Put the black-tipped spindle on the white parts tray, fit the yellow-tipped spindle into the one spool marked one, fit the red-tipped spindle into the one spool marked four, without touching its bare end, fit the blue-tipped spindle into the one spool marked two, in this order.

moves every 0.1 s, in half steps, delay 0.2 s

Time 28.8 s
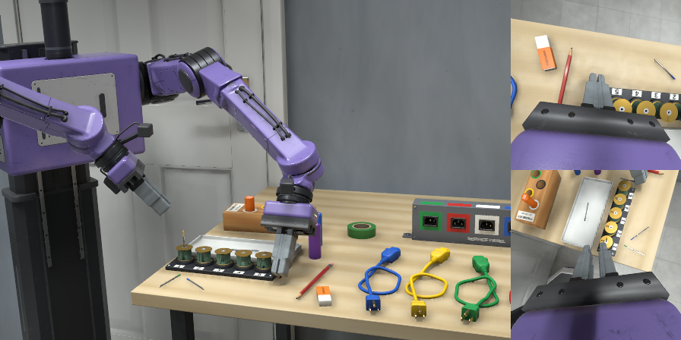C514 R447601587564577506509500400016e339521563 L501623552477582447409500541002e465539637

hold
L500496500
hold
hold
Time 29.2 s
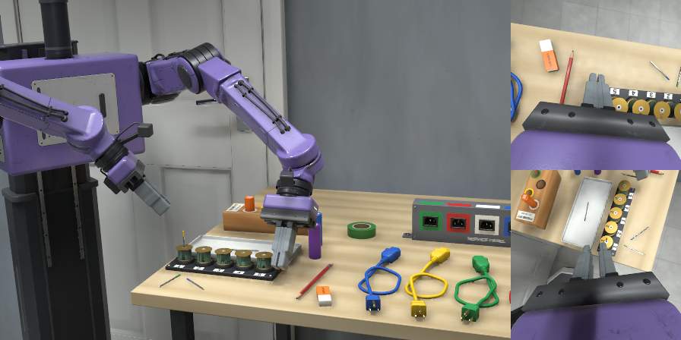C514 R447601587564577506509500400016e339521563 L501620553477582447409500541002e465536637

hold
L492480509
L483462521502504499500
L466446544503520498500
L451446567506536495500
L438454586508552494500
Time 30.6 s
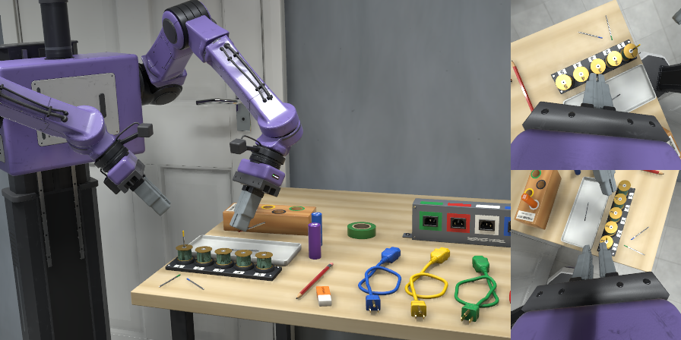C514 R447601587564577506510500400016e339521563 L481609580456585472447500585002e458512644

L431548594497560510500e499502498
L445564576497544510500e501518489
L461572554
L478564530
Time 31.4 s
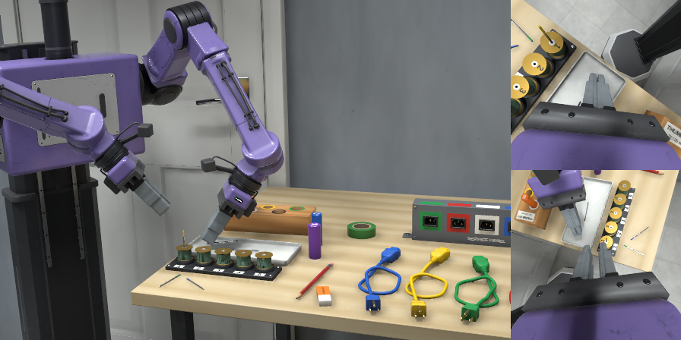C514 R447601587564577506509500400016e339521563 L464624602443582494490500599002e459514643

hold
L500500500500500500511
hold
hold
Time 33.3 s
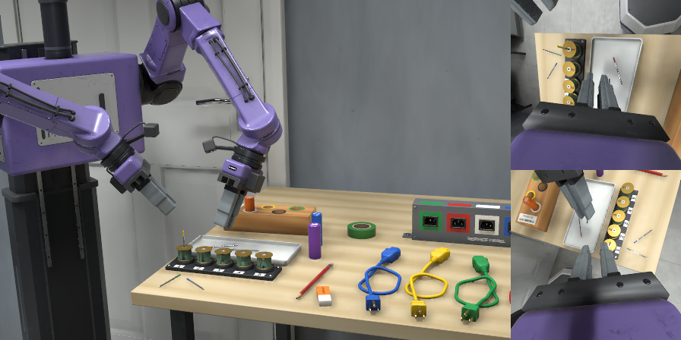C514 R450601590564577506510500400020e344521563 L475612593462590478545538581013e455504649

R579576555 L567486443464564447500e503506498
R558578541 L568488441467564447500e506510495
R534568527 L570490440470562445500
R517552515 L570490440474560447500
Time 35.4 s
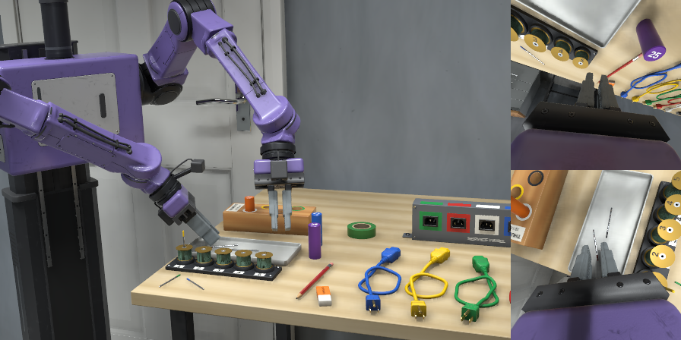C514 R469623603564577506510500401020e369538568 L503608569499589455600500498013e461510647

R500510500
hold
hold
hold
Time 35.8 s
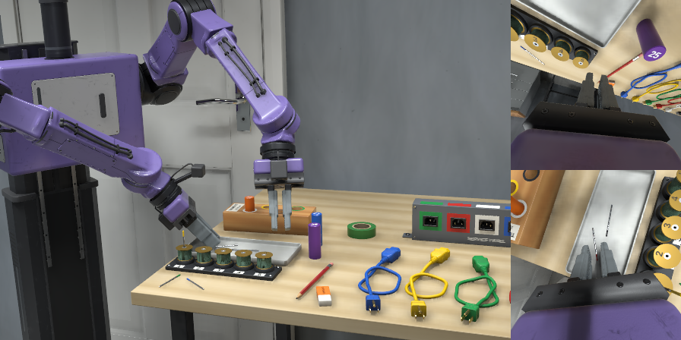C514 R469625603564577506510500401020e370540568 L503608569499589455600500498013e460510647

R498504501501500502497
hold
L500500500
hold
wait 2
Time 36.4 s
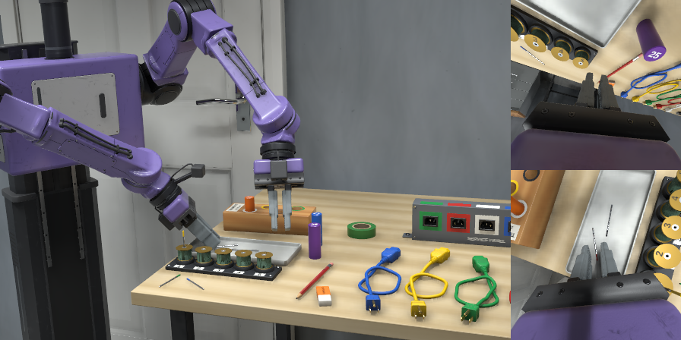C514 R469625603564577507510500401020e370540568 L503608569499589455600500498013e461510647

R498504501500500500497
hold
R500504500500500500497
hold
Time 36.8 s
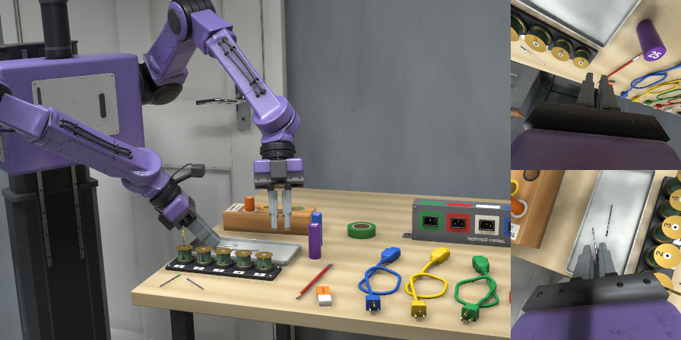C514 R469625603564576507510500401015e370540568 L503608569499589455600500498013e460510647

R500504500501500502497
hold
R500504500500500500497
hold
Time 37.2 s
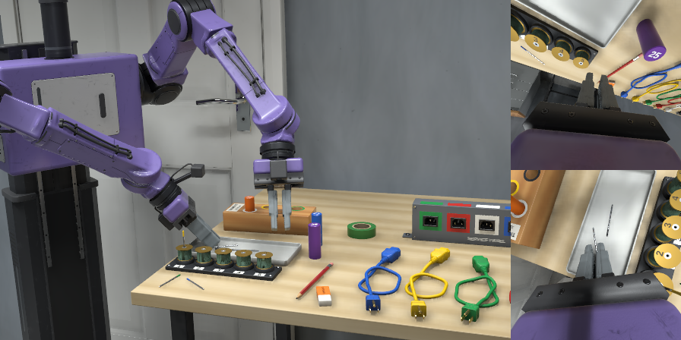C514 R469625603564576507510500401009e369540567 L503608570499589455600500498013e460510647

R500504500498500501497
hold
hold
R500504500501500502508
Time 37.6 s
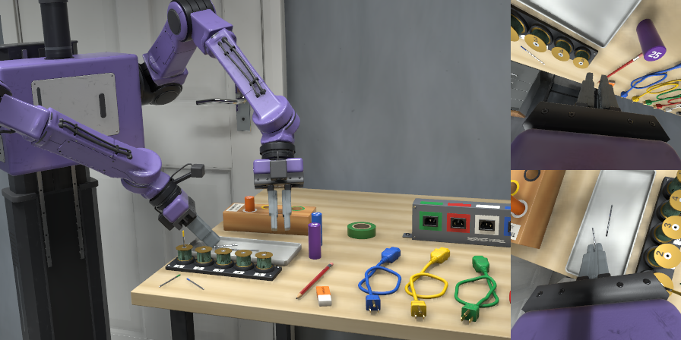C514 R469625603564576507511500401002e369540567 L503608569499589455600500498013e460510647

R500500500
R500492500
R500482500500500500500
R500472500
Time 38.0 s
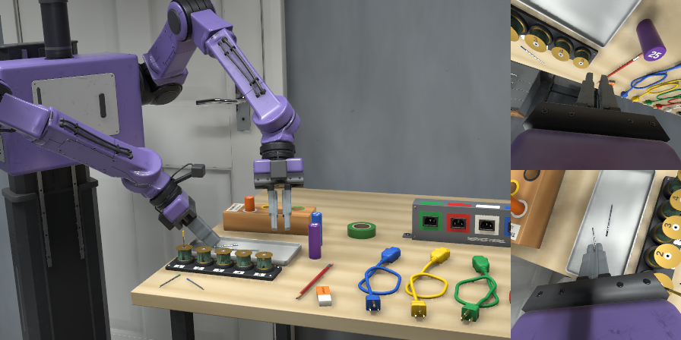C514 R469625603564577507511500401002e370540568 L503608569499589455600500498013e460510647

R498466501
R500468500
R500476500
hold
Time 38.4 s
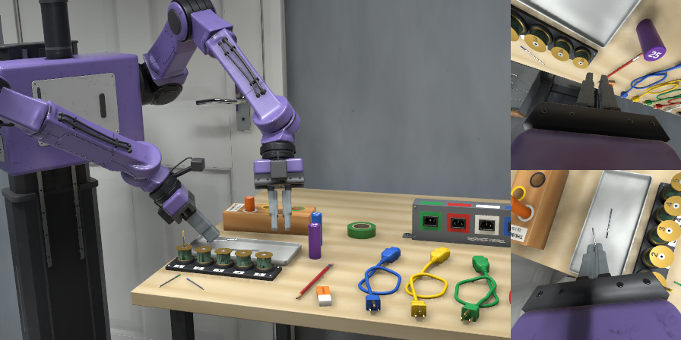C514 R469621603564577507511500401002e369537568 L503608569499589455600500498013e460510647

hold
hold
hold
R500492497490490497500
R502484496479478496500
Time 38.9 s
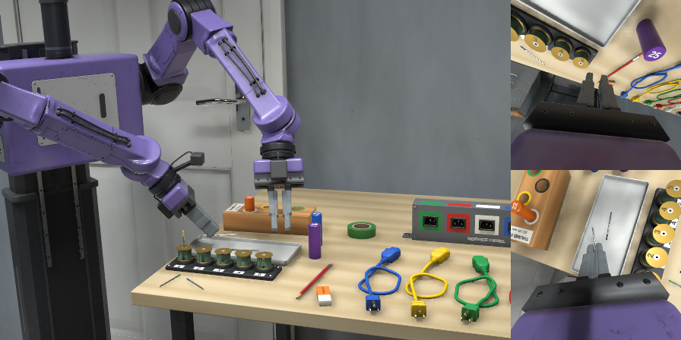C514 R469619603564577507511500401002e368535568 L503608569499589455600500498013e460510647

R504472489462460494500
R508466481448446492500
R511466471437434491500
R516466465431428490500e517424545
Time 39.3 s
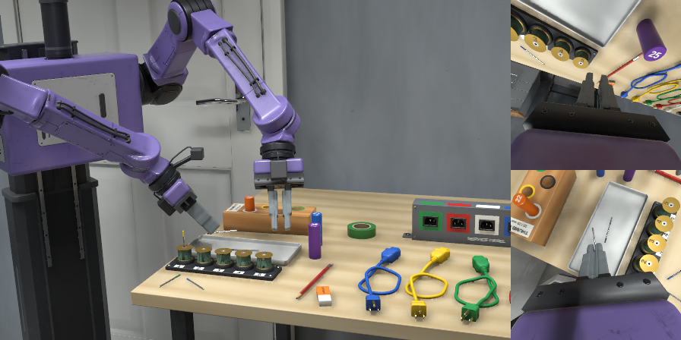C514 R470617602565576506523488403002e369532569 L503608569499589455600500498013e460510647

R516470459427426491500e519426551
R518472458425426492500e521434552
R518474455424428491500e521446550
R519476452424428491500e519458544
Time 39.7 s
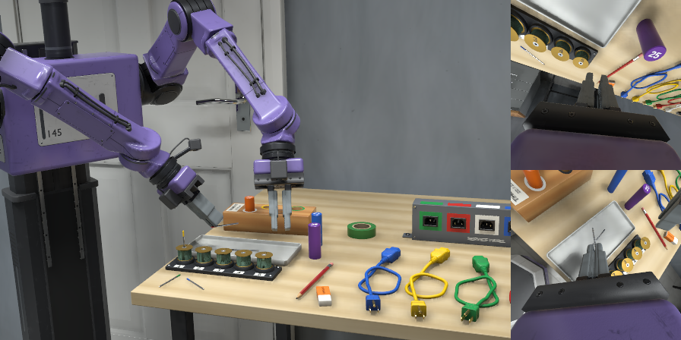C514 R472612597567574504554454430002e371521575 L503608569499589455600500498013e460510647

R519480452424428494500e516470536
R520482451422428495500e513482526
R520484451422428495500e511490517
R520484451419428494500e507496509
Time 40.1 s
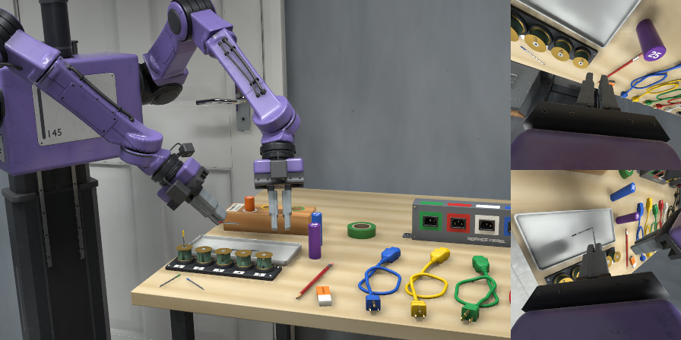C514 R475608590570572500570432479002e374513582 L503608569499589455600500498013e460510647

R519488452421430496500
R520488454419430497500
R518492455419432497500
R518494455418432498500
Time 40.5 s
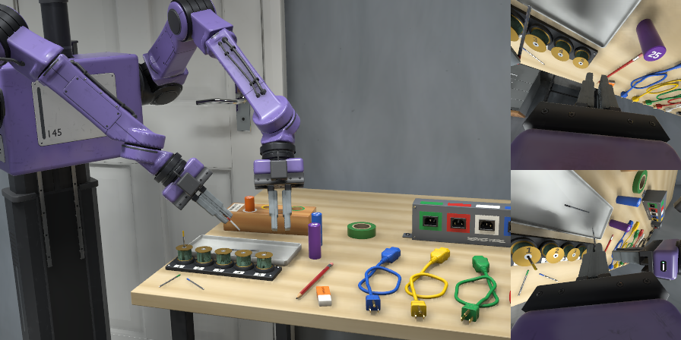C514 R478606582572569498565434536002e375512584 L503608569499589455600500498013e460510647

R518496458418432498500
R516498459419434500500
R514502466424438501500
R510506474432446500500
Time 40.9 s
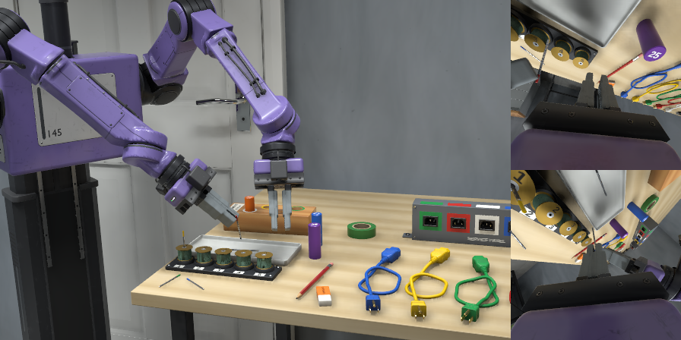C514 R481605575574567494542460581002e376514584 L503608569499589455600500498013e460510647

R506508482447458501500
R503508490462472500500
R502506496477484500500
hold
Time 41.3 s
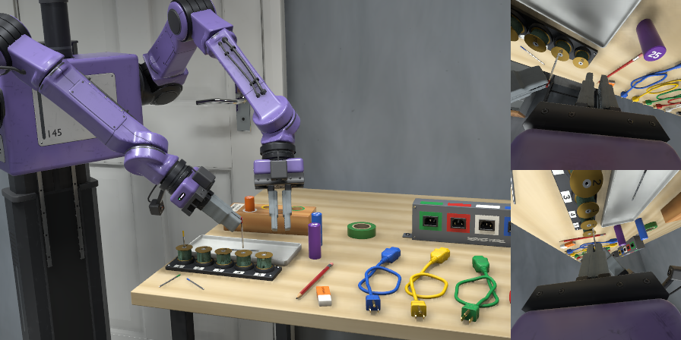C514 R483606571576565493516493598002e377516582 L503608569499589455600500498013e460510647

hold
hold
hold
hold
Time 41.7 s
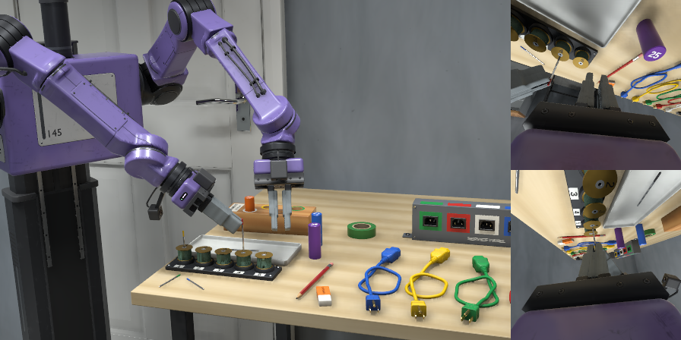C514 R483606571576564492511500599002e377517582 L503608569499589455600500498013e460510647

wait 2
R499500498
R497502500
R497504500
R498506501
R500506500
R500506500
R500506500
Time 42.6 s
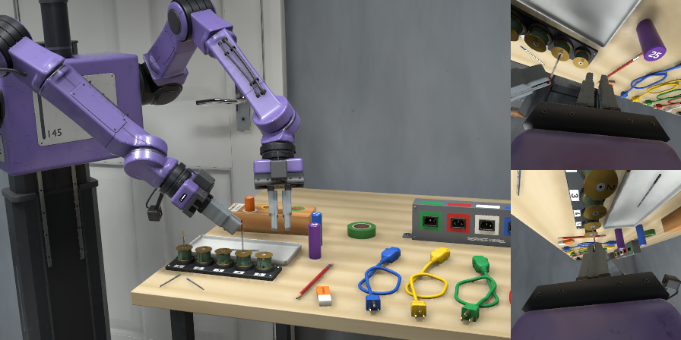C514 R483607571576564492511500599002e377517582 L503608569499589455600500498013e460510647

R500508500
hold
hold
hold
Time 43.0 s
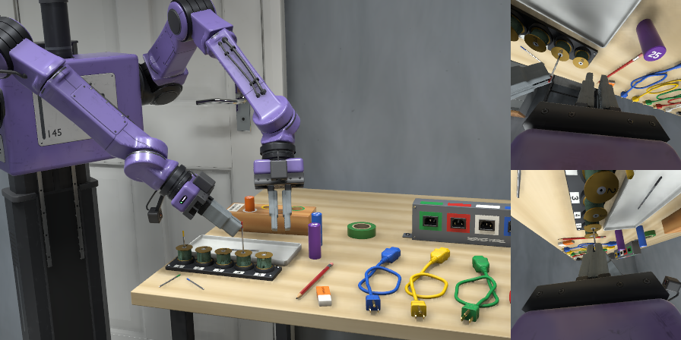C514 R483608571576564492511500599002e377518582 L503608569499589455600500498013e460510647

hold
R500504500
R500510500
R500516500
R500522500
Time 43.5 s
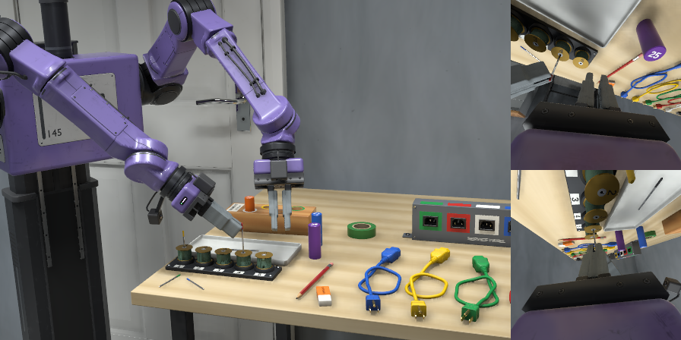C514 R483609571576564492511500599002e377518582 L503608569499589455600500498013e460510647

R500524500
R498526501
R498528501500498503508
R500520500
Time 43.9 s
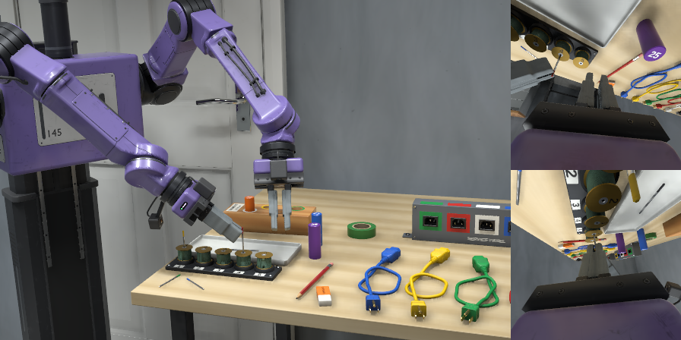C514 R483612571576564492511500599003e378520581 L503608570499589454600500498013e460510647

R500512500500500500500
hold
hold
hold
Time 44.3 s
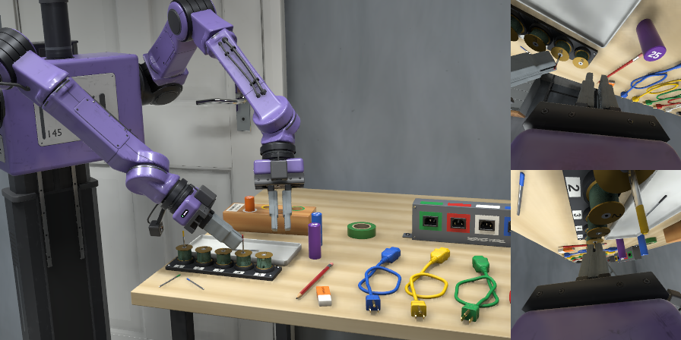C514 R483615571576565492511500599002e379523580 L503608569499589455600500498013e460510647

hold
R500500500500500500514
hold
hold
hold
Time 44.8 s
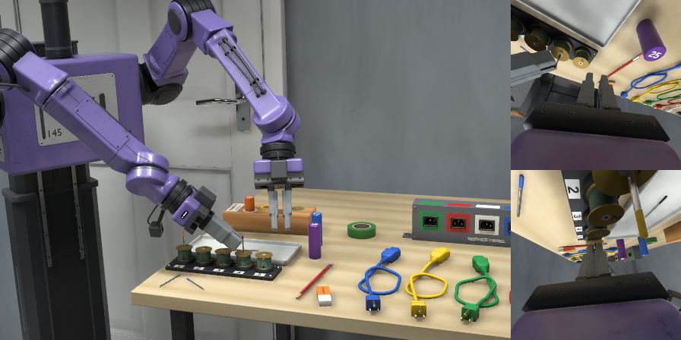C514 R483615571576564492511500599016e379523580 L503608569499589455600500498013e460510647

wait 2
R500480500 L493500508500498500500
R499464498496498501500 L487500515500496500500
R496454498482488506500 L478500527501490502500
R490460497464474516504 L471498538501486502500
R482474494444460523500 L464498546501480502500
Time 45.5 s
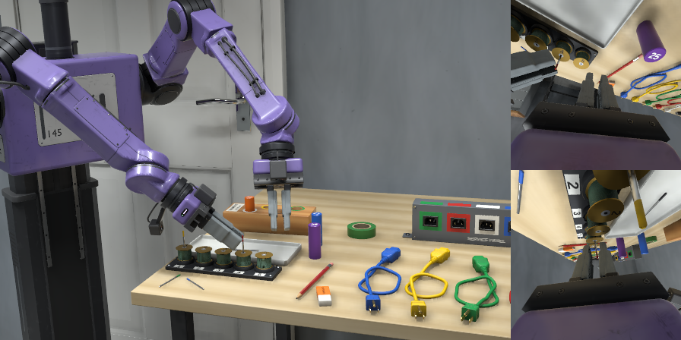C514 R483613570576564492511500599016e379521581 L502608570500589455600500499013e460509648

R476486488431448531500 L458500553502474499500e455458517
R469496483424442536500 L454502559502470499500e448456518
R464502480424438539500 L451502561502468499500e446458519
R460506478425436541500 L451504564500466500500e452460523
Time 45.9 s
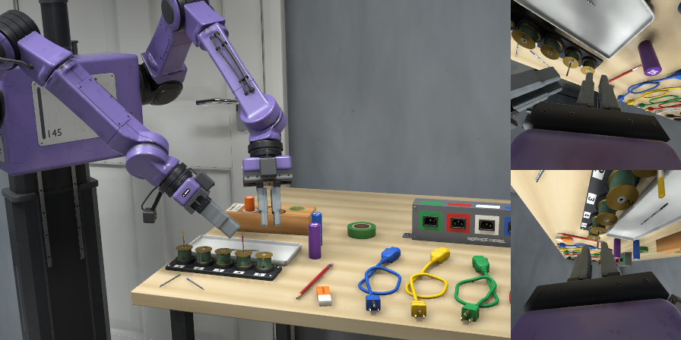C514 R481608570571569489492524597020e380514588 L497608576503589455600500508013e456503650

R460510478429434543500 L452506563500468500500e458464525
R460514478432432546500 L456508560500470500500e468470525
R460516478436432548500 L461508554500474500500e480474526
R460520481439430548500e505500509 L466508544500480500500e490480523
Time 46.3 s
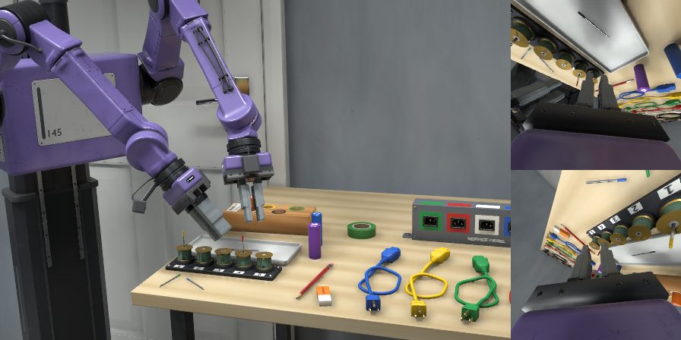C514 R475609567561577481454553571020e383509596 L490608586512589456597500526013e448497654

R460520478443428550500e502504499 L470508536500486500500e499484521
R460524478444426552500e500508490 L478506527500490500500e504488515
R461526480448426553500 L485506520e507492512
R462530481452424555500e495520468 L491504512e505496506
